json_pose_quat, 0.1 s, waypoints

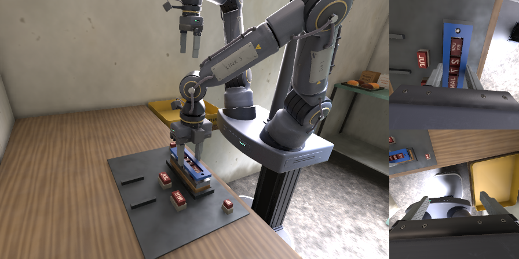R 351 -134 1203, 0 0 -100, 0 -100 0, 110. L 457 167 932, -1 0 -100, -99 -11 1, 47. Camera 690 661 1295, -40 -81 -43, -91 41 7
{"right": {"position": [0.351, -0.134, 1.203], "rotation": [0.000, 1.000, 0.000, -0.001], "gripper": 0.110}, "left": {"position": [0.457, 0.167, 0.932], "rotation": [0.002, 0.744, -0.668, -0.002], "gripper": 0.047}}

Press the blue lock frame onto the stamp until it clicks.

{"right": {"position": [0.351, -0.134, 1.202]}, "left": {"position": [0.457, 0.167, 0.927], "rotation": [-0.001, 0.743, -0.669, -0.001], "gripper": 0.037}}
